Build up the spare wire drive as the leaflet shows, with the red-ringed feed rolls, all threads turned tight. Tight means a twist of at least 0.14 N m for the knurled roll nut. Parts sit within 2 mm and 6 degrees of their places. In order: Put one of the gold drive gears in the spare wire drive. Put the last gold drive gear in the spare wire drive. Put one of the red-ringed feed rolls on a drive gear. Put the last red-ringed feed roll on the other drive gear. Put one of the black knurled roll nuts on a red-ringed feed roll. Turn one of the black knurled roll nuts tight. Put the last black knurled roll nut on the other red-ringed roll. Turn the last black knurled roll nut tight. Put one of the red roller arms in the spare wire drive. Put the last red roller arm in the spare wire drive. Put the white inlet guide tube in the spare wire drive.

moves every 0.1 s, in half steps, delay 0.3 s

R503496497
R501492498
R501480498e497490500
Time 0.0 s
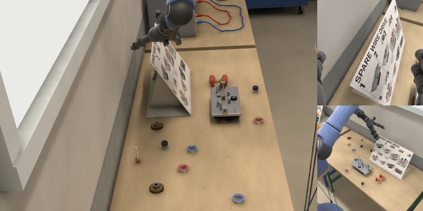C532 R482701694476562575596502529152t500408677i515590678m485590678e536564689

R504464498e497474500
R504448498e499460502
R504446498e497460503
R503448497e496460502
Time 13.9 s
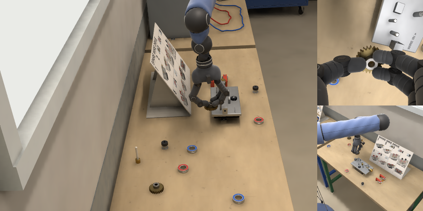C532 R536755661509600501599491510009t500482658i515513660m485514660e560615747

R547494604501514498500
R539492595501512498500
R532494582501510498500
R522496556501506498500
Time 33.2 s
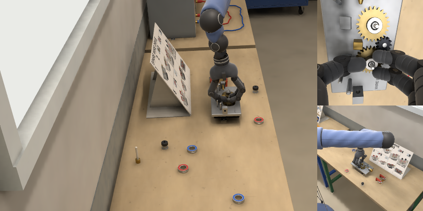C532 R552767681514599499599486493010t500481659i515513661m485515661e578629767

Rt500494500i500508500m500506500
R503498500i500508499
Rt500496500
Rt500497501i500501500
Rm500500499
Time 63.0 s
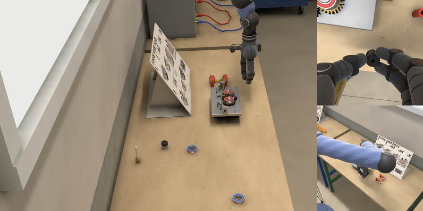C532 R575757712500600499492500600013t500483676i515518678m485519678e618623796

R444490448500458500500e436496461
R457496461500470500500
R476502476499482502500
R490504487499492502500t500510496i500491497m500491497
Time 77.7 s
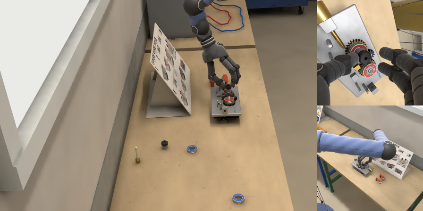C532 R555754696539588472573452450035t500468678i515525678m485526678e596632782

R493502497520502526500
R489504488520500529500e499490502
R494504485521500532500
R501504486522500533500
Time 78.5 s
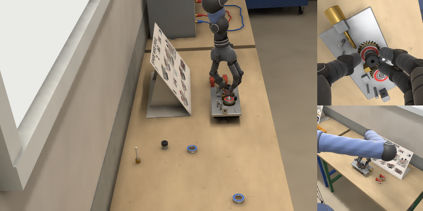C532 R553757696505600496582493443030t500473677i515525678m485526678e599630784

R501496498502500501500
hold
Rt500502500i500499500m500498500
Rt500505500i500496500m500495500
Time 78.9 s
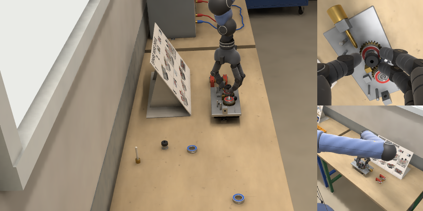C532 R553757696500600500582500443030t500473677i515525678m485526678e598631784

Rt500505500m500495500
Rt500505500i500496500m500495500
Rt500505500i500496500m500495500
Rt500505500i500496500m500495500
Rt500501500i500496500m500498500
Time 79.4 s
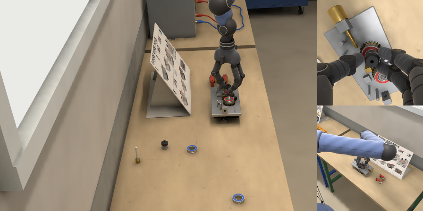C532 R553757696500600500582500443020t500479677i515522678m485521678e598631784

Rt500508497i500495498m500494498
Rt500519491i500487495m500485494
Rt500529485i500479491m500478490
Rt500529485i500478491m500477490
R504496498500528500500i500478491
R504496498500566500500
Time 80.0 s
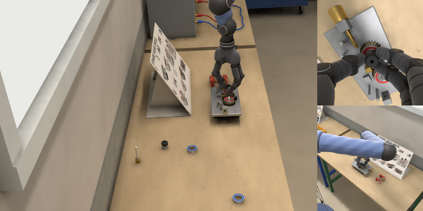C532 R553757696500600500582500443014t500482676i515519678m485518678e598631784

R506496499500590500500e511506506
R506496499500596500500
R505496497501596498500
R505496497501598498500e505504504
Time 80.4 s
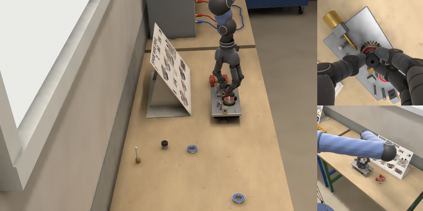C532 R553758696500600500561500421012t500483676i515518677m485516677e599632784

R505496497501598498500
R505496497500596500500
R505496497500596500500
R504496495500576500500
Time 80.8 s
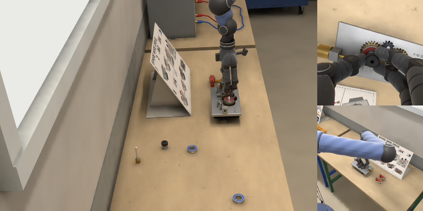C532 R554758697500600500495500400012t500483676i515517677m485516677e600633784

R503496497500538500500
R503496497500510500500
hold
hold
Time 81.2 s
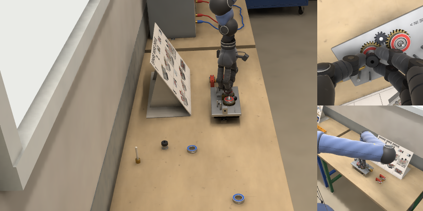C532 R554758696500600500440500420012t500483676i515517677m485516677e601635785

R504496495500538500500e502496501
R504496495498578499500
R503496493500596497500
R503496493501598498500e503508503
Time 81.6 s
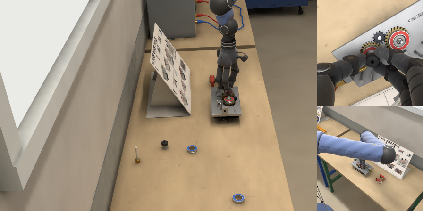C532 R554758696500600500439500421012t500483676i515517677m485516677e601635785

R503496493500598500500e504506501
R502496494500598500500e506506502
R502496494500588500500
R502496494500554500500
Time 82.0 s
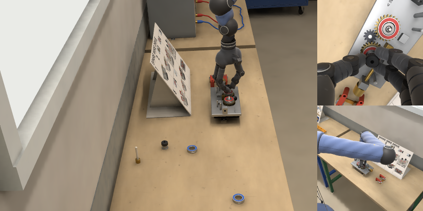C532 R554758696500600500402500480012t500483676i515517677m485516677e601636785

hold
hold
Rt500527486i500480491m500479491
Rt500513494i500490496m500490496
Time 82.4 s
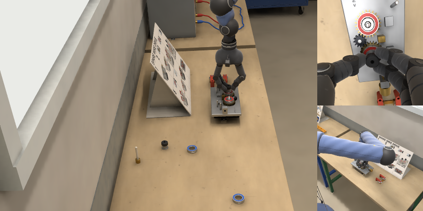C532 R555758695499600500404500529012t500483676i515517677m485516677e601637785

Rt500499500i500500501m500500501
Rt500498500i500501500m500501500
R503496497500492500500t500498500i500502500m500502500
R503498497500458500500t500497499i500503499m500503499
R501498498500422500500t500495500i500505500m500505500e500490503
R502496501500404500500t500495500m500505499
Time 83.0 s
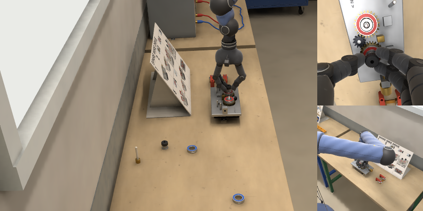C532 R554757695499600500404500529017t500480676i515520678m485519678e601637785

R502494501502400501500m500505500
R502496501502400501500m500502500
R502498501500400500500e502490504
R502498501500400500500m500499500
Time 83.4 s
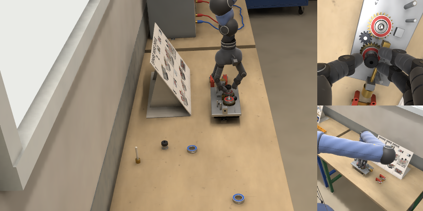C532 R554757695500600500403500476026t500475676i515524678m485524678e601636785

R500496500502402501500
R500496497500402503500e498492499
R500494497500400503500
R500494497502400501500
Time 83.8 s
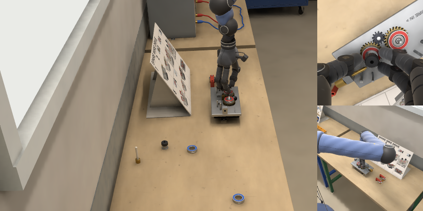C532 R554757696500600500444500417028t500474676i515524678m485525678e601634785

R501496498502402501500
R500498497500402500500e497488500
R498496499500402500500
R498494496502402501500
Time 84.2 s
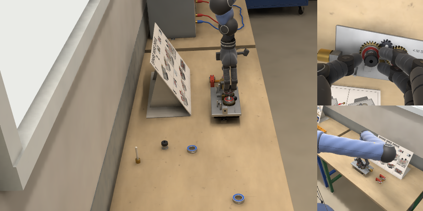C532 R554757696499600500521500402028t500474676i515524678m485525678e600633784

R501496496502402501500
R501496496502400501500e499492502
R500496497500402503500
R501496496499402502500
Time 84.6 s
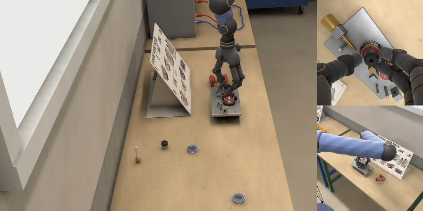C532 R553757696500600500575501433028t500474676i515524678m485525678e598631784

R503498497500400500500e500490503
R503496497502402501500
R502496494502402501500
R502496494502402501500e499492502
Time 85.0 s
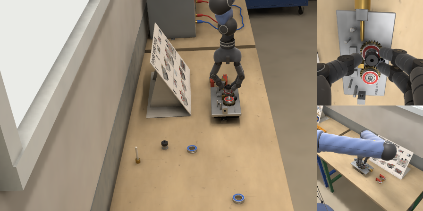C532 R553757695499600500600501509028t500474676i515524678m485525678e597629783

R504496495500400500500
R505496497499404502500
R503496497499434502500
R501496498502472501500
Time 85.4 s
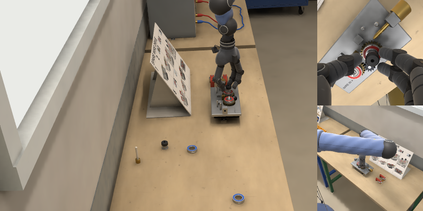C532 R553756695499600500569500572028t500474676i515524678m485525678e596627783

hold
R503498497
Rt500501500i500498500m500498500
Rt500504500i500496500m500496500
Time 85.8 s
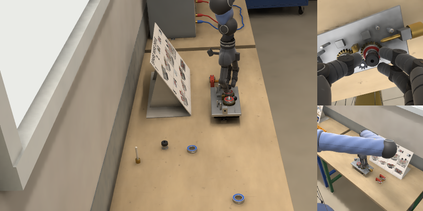C532 R553756695499600500545501590028t500474676i515524678m485525678e596627783

Ri500496500
Ri500496500m500496500
Rt500504500i500496500m500496500
Ri500496500m500496500
Rt500503501i500500501m500501500
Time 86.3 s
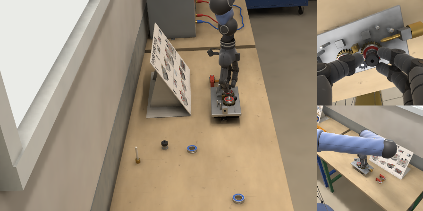C532 R553756695499600500545500589021t500478676i515521678m485521678e596627783

Rt500502499i500498499m500498499
Rt500513495i500489496m500489496
Rt500523488i500480491m500479492
R501496498500502500500t500527486i500477490m500477490
R501496498498532499500e506498505
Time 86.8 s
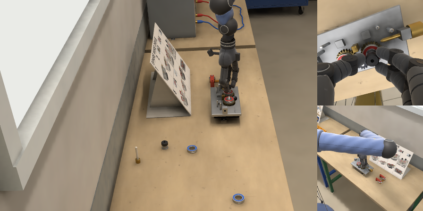C532 R553756695499600500545500589015t500481676i515519678m485519678e596627783

R500496500498568499500t500526487i500477491m500478491
R500496500500590500500
R500496500500596500500e511506509
R503496500500596500500t500524489i500482492m500480492
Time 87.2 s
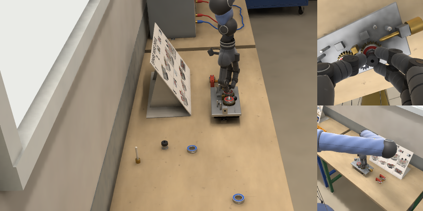C532 R553757695500600499564501576012t500483675i515517677m485517677e596627783

R503496500500596500500t500526487i500482492m500476490
R503496497500598500500e509506508
R503496497500596500500i500484492m500475489
R502496494500566500500i500487494m500473489
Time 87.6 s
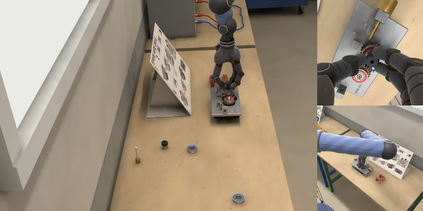C532 R553757696499600500598501518011t500483675i515513677m485519678e598629784

R502494491499528502500i500491496m500472488
hold
R502494491500502500500i500494497m500470487
hold
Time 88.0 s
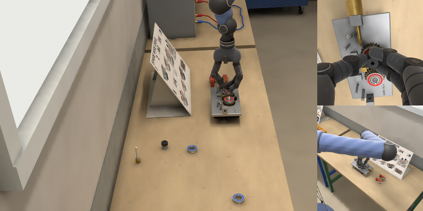C532 R553757697499600500596501472008t500484675i515507675m485521678e598630784

Rt500522489i500495497m500474489
Rt500509496i500498499m500489496
Rt500499500i500501500m500501500
Rt500498500i500502500m500501500
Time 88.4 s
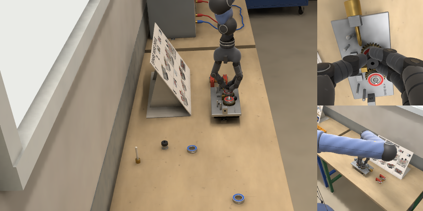C532 R553757697499600500596501471009t500483675i515507675m485522679e599630784

R502494488t500497500i500503500m500502500
Rt500497500i500505500m500503500
Rt500493500i500515501m500506499
Rt500493501i500520502m500504499
Rt500495501i500521503m500501500
Ri500515502m500498500
Ri500502501
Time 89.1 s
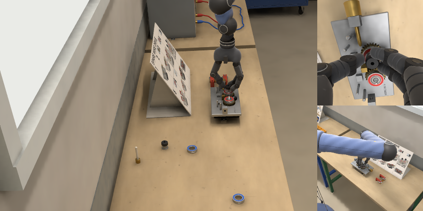C532 R553757697499600500596501471018t500478675i515511675m485526678e599630784

Ri500496500
Ri500494500
hold
hold
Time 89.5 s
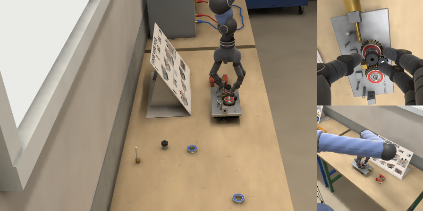C532 R553756696499600500596501471033t500473676i515531678m485526678e598630784

R503490497t500499500m500501500
R501484498
R498476496499498502500i500501500
R495470491497494503500
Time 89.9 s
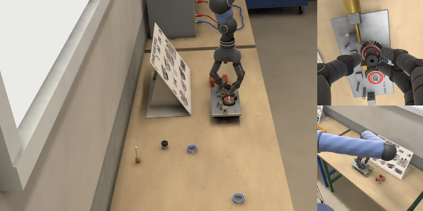C532 R553756696499600500596501471030t500473676i515526678m485526678e598630784

R482468475495484509500
R464472458490472515500
R444484439486458524500e508500506
R431496426482448535500e515508510
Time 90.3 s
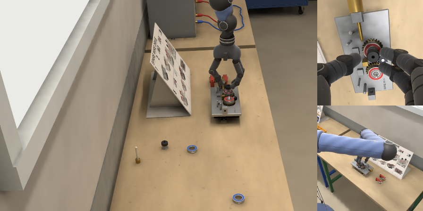C532 R551751695497600498597502474032t500472676i515527678m485527678e599628785

R421504416483444543500
R417508415487444548500
R418510414491444552500
R418510414499444553500e494540488
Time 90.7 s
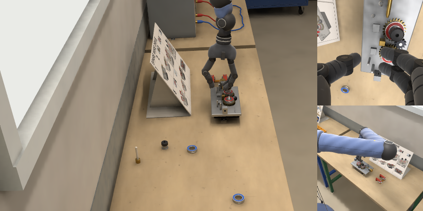C532 R541749684484598488599516500032t500472676i515527678m485527678e599628785

R415510411509446546500e459532462
R415510411521448535500e429526438
R421508416529454518500e412520421
R430508424533458503500
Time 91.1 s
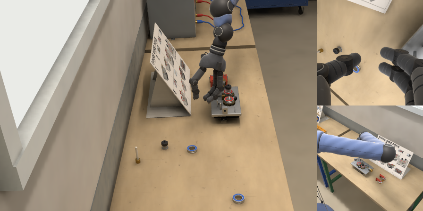C532 R520752664459587471577549541032t500472676i515527678m485527678e594637779

R435506430535462495500
R439508436534462489500
R442510438534464483500
R445514441532466479500
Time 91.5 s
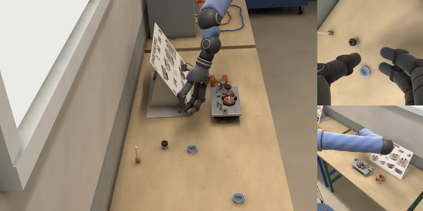C532 R503755647461589475553544573032t500472676i515527678m485527678e573638760

R449520446527466476500
R452524451524468473500
R464522461521476471500
R476516473518484471500
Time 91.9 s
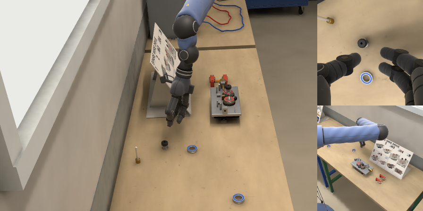C532 R491758636477597488535520592032t500472676i515527678m485527678e553633732

R488508486512492482500
hold
hold
hold
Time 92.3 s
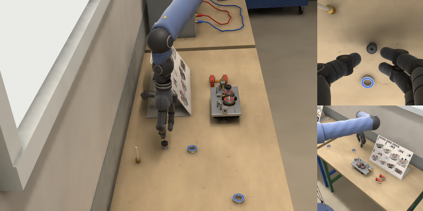C532 R484763629499600498522502598032t500472676i515527678m485527678e544633708

R501508498
R498522499
R498534499
R497538500
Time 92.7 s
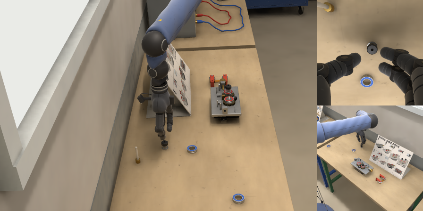C532 R484763629500600499521501598032t500472676i515527678m485527678e543633707

R500536500
R503532500
R503520500
R503510497
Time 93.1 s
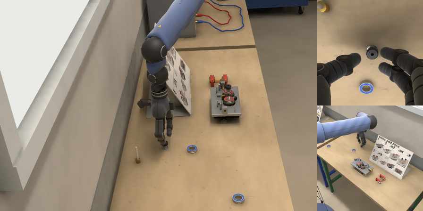C532 R483771629500600500521500598032t500472676i515527678m485527678e544638705

R501502498
R503500497
R501498498
hold
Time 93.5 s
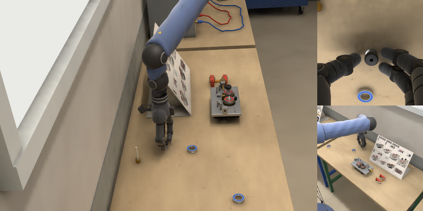C532 R483776629500600500521500598032t500472676i515527678m485527678e544640704

Rt500504500i500496500m500496500
Rt500507500i500493500m500493500
R501498498503500500500t500507498i500494498m500494498
Rt500502500i500497500m500497500
Rt500504500i500496500m500496500
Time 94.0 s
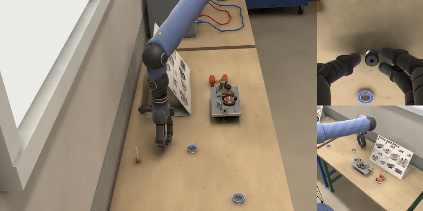C532 R483776629500600500521500598029t500474676i515525678m485525678e544640704

R503496500t500502501
Rt500503500i500496500m500496500
Rt500507497i500495498m500494498
Rt500516493i500489496m500487495
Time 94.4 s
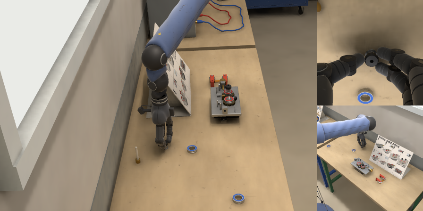C532 R483776629500600501521499598019t500479676i515521678m485521678e544640703

Rt500522490i500485494m500483493
Rt500519491m500484493
R503492497t500514494i500490496m500486494
R504484498i500491497m500486495
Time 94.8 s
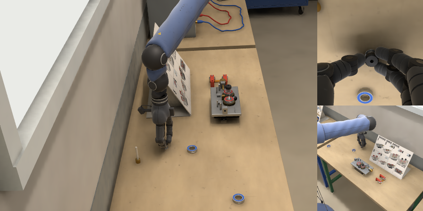C532 R483776630500600501521499598014t500482675i515517677m485519678e544640703

R509470505500498500500t500513495
R520456513500494500500i500491497
R535438523500490500500
R549428534500486500500t500514494e511448560
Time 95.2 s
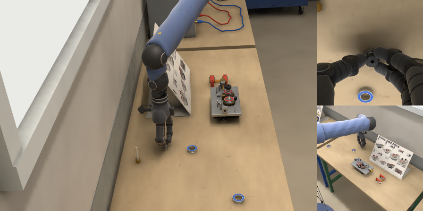C532 R483774630500600501521499598012t500483675i515516677m485519678e544638705

R565428544500480500500
R577434554501474498500t500516493i500490496m500484494
R589450561500472497500t500518492i500488495m500483493
R594464568500470497500t500519492i500487495m500482493
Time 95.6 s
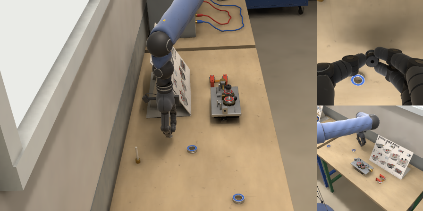C532 R491762635499600501513500599012t500483675i515516677m485519678e546628718

R599480572500470497500
R600486570501468498500t500518492i500488495
R602488571501468498500
R602488571501468498500
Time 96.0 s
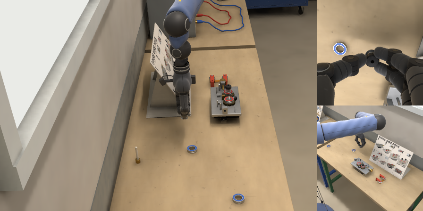C532 R509752649499600500492500600012t500483675i515516677m485519678e555621738

R602488571500468497500e560484582
R600488570500468497500
R594492565501470498500t500517493i500489496m500483493
R585498558501474498500
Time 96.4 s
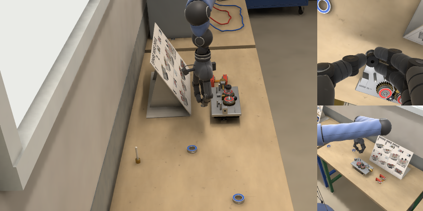C532 R530750664498600500470499595012t500483675i515516677m485519678e567618756

R563504543501480498500
R542508528501486498500
R523510513t500512495i500493498m500487495
R510510503500498497500t500510496i500494498m500488496
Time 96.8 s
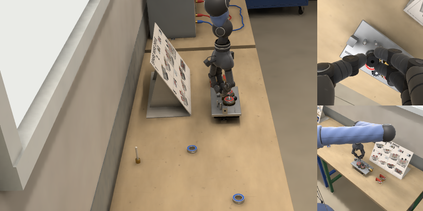C532 R549749677499600500451499587012t500483675i515516677m485519678e579617770

hold
hold
hold
R503500497
